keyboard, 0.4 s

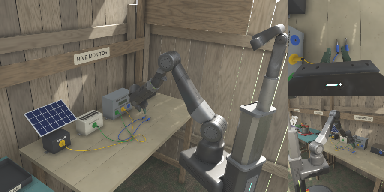R 20 775 1493, 24 87 44, 88 0 -48, 34. Base. Camera 841, 2 40 92, 100 -4 0

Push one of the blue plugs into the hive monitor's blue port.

> d4 f3 w1 e1
